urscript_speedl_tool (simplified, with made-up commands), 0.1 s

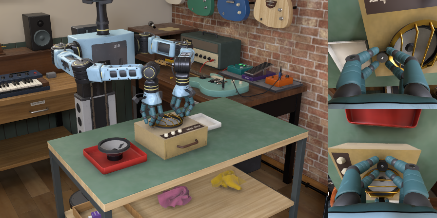R -59 648 1564, 0 100 0, -61 0 79, 13, tips 18 -15 131, 19 14 131, -19 15 131, -19 -15 131. L 75 648 1660, 0 100 0, -87 0 -49, 13, tips 19 15 131, 19 -15 131, -19 -15 131, -19 15 131. Base. Camera 770, 0 36 93, 100 1 0

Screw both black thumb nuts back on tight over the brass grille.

right: speedl(in_tool([0.000, 0.000, 0.000, -0.01, 0.03, -2.02]), a=5)
right: rq_move(226)
right: set_thumb([0.000, 0.000, 0.000])
right: set_index([0.000, 0.000, 0.000])
right: set_middle([0.000, 0.000, 0.000])
right: set_ring([0.000, 0.000, 0.000])
left: speedl(in_tool([0.000, 0.000, 0.000, 0.00, -0.01, -2.06]), a=5)
left: rq_move(225)
left: set_thumb([0.000, 0.000, 0.000])
left: set_index([0.000, 0.000, 0.000])
left: set_middle([0.000, 0.000, 0.000])
left: set_ring([0.000, 0.000, 0.000])
set_base([0.000, 0.000, 0.00])
